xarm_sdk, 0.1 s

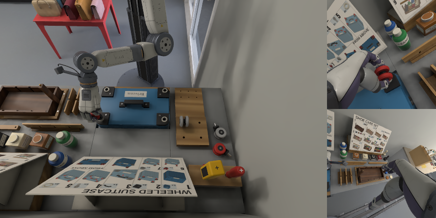R 446 68 466, 0 0 -100, 100 0 0, 96, tips 15 -12 123, 21 106 124, 4 106 125, -13 107 122, -28 104 102. L 547 331 94, 0 0 -100, -80 -60 0, 31, tips 15 -23 124, 24 -69 125, 6 -68 125, -10 -43 56, -22 -42 51. Base. Camera 618 762 723, -38 -30 -87, -63 78 1
right.set_servo_cartesian([446.2, 67.8, 465.5, -180.0, 0.0, 90.0])
right.set_gripper_position(850)
right.move_thumb(14.9, -12.0, 123.1)
right.move_index(21.1, 105.6, 124.2)
right.move_middle(3.9, 106.3, 125.3)
right.move_ring(-12.6, 106.7, 121.6)
right.move_little(-28.2, 104.3, 102.2)
left.set_servo_cartesian([546.6, 331.5, 94.2, 179.9, 0.1, -52.9])
left.set_gripper_position(272)
left.move_thumb(15.4, -22.7, 124.2)
left.move_index(23.9, -68.6, 125.3)
left.move_middle(5.9, -68.3, 125.4)
left.move_ring(-9.9, -43.0, 56.0)
left.move_little(-21.8, -41.8, 50.5)
base.move(0.0, 0.0, 0.0)

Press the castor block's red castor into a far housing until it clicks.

right.set_servo_cartesian([446.1, 67.7, 465.6, -180.0, 0.0, 90.0])
left.set_servo_cartesian([546.7, 331.5, 91.2, 179.9, 0.2, -52.9])
left.set_gripper_position(140)
left.move_thumb(17.9, -55.7, 112.6)
left.move_index(21.8, -52.6, 120.3)
left.move_middle(5.9, -51.8, 119.4)
left.move_ring(-10.2, -42.4, 55.7)
left.move_little(-21.3, -41.4, 51.3)
base.move(0.1, -0.2, 0.0)
